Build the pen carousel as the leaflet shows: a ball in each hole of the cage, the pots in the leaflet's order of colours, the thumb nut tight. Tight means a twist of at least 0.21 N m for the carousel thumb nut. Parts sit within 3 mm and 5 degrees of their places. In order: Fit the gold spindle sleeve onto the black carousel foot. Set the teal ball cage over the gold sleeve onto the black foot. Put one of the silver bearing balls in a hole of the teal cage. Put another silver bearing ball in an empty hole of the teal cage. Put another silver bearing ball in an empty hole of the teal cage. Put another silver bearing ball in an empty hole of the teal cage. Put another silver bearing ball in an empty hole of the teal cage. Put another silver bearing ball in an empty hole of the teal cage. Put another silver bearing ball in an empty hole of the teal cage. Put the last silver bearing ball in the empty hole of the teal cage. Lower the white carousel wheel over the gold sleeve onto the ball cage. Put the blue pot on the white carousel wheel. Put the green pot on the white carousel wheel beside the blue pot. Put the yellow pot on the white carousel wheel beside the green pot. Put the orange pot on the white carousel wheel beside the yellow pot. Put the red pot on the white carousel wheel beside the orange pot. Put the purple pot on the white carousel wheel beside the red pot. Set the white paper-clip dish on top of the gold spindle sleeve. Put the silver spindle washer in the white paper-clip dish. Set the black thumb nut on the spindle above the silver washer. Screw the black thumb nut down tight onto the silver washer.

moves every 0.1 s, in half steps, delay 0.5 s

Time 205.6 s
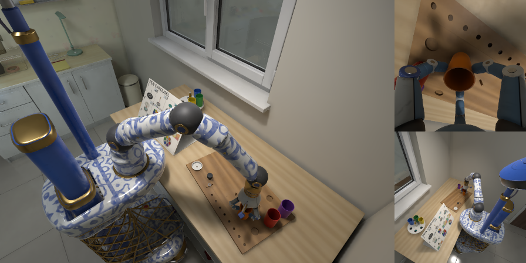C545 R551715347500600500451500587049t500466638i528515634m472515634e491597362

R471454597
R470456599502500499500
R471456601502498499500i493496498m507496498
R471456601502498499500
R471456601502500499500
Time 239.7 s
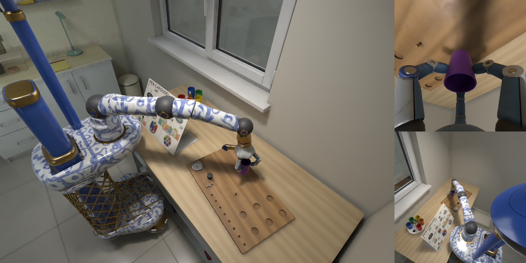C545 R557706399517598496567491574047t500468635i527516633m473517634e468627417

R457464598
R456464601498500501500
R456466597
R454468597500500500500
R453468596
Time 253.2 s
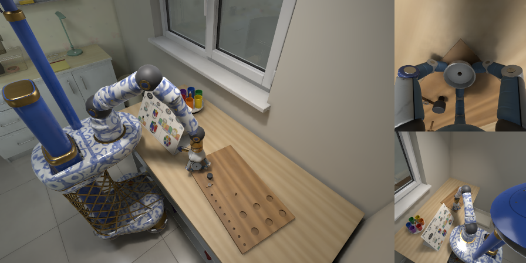C545 R498730412500600499572501569050t500466639i528515635m472515635e456598418

R513402527501498502500
R524404542
R532408556499496503500t500508497i491496497m510496497
R534414566
R535418574500496500500
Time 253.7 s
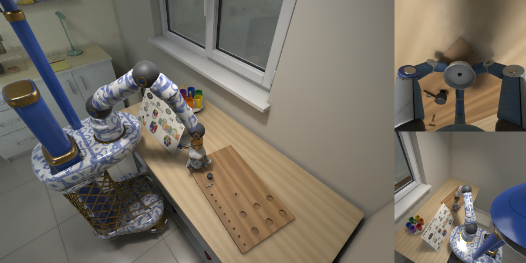C545 R499720413500600500572500569049t500466637i528515633m472515633e450590420

R536424576500496500500
R535430583499494503500
R533438588
R527446595501496502500
R521456602501496502500
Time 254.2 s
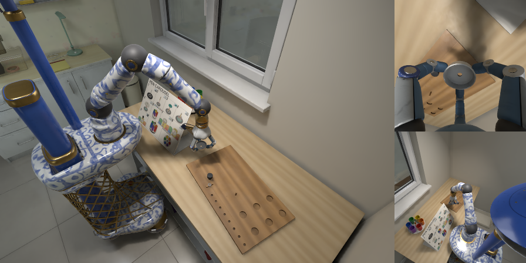C545 R506696426499600499571501571049t500466637i528516633m472516634e443581428

R515468609500494500500
R507478610498494501500
R499486611
R493496612500496500500
R486504612501494502500
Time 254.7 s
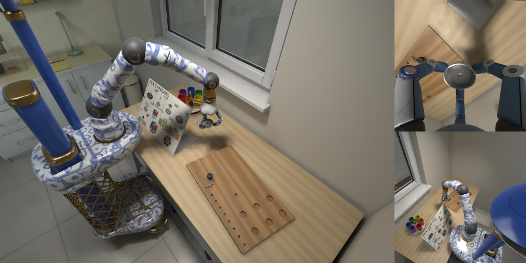C545 R515679449498600499568502574049t500467637i528516633m472516634e443581439

R482506612
R477510611500496500500
R473514611500496500500
R470516608500496500500
R468518605500496500500
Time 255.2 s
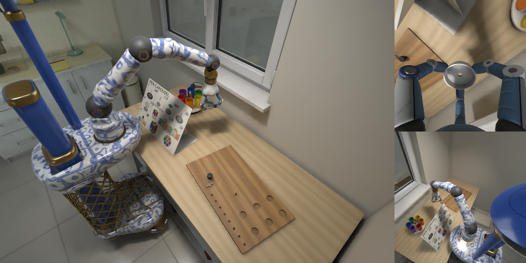C545 R515675479498600497564504577049t500467637i528516633m472516634e446586452

R464518604500496500500
R462520605501496502500
R462520605501496502500
R462522601502496499500
R462526596502496499500
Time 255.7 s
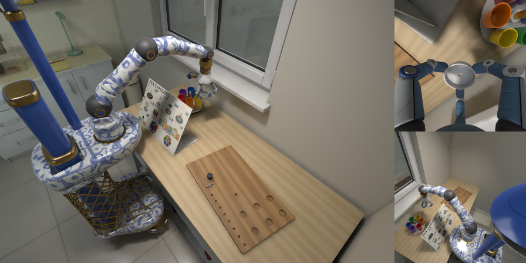C545 R509679508497600496561505579049t500467637i528516633m472516634e447593467

R466528588500496500500t500508496i491495497
R477530564
R487528536502498499500
R495516513
R497506503
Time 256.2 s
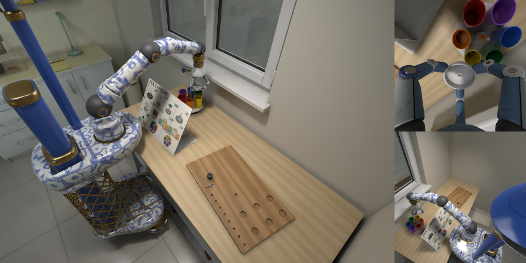C545 R498684535496600496558506581049t500467637i528516633m472516634e445604483

hold
hold
R492512501
R480526504
R476532504
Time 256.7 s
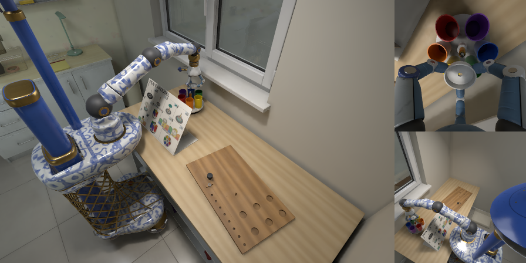C545 R494691547496600495557506582049t500467636i528516634m472516634e444611490

R477530503
R486524502501500502500
R494516502
R500510500
R500508500
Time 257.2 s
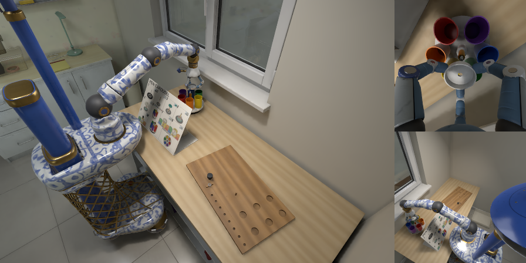C545 R491694548496600496557506582049t500467636i528516634m472516634e443610490

R499510498
R500512500
R500508500
Ri490496497m509494496
hold
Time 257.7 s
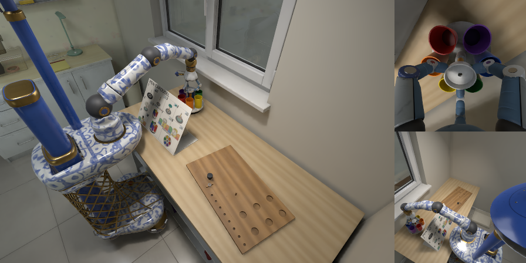C545 R489699548495600496557506582049t500467636i528516634m472516634e443611490

hold
R502506499
R502510499
R500512500
R500512500t500506497i493496498m507496498
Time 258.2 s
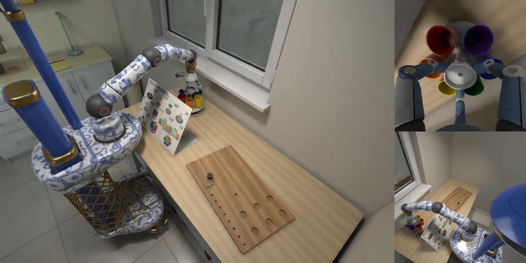C545 R489701548495600496557506582049t500467636i528517634m472516634e444612490

Rt500502499i497499499m503499499
R500500500t500499501i500500501m500500501
Ri501501502m499501502
Rt500498503i501501503m499501503
Rt500497504i502501504m498501504
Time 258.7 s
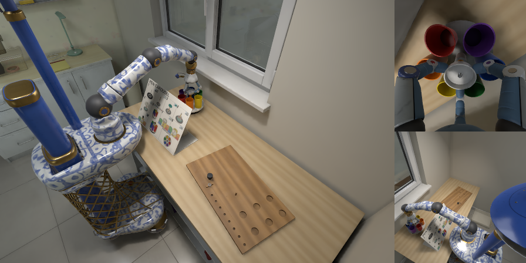C545 R489704548495600496557506582049t500467636i528517634m472516634e444613491

Rt500494506i504502506m496502506
Rt500496503i503502504
Ri502501502
R500496500t500500499
R500482500e503494492
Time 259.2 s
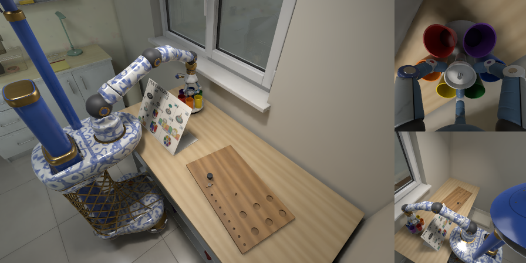C545 R489704548495600496557506582054t500465638i530518637m470517636e444613491

R500466496500502500500
R506446482499508498500
R513438464499518498500t500502498i498499497m502499497
R525448435499528498500t500506494i493496492m507496491
R536468411499534498500t500512491i490494492m510495491
R540488399499534498500i491494494m509495494
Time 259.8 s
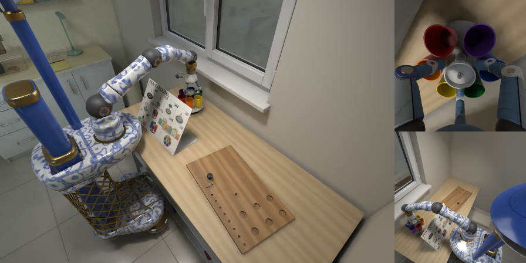C545 R489702548495600496557506582062t500461642i534520641m466519642e444611489

R540500394499532498500i492495498m509495498
R540510394498530501500m505497499
R538514395498528501500t500502500i496497500m505497500
R536518394499528498500t500505500
R534518395499528498500t500503500i499500499m500499500
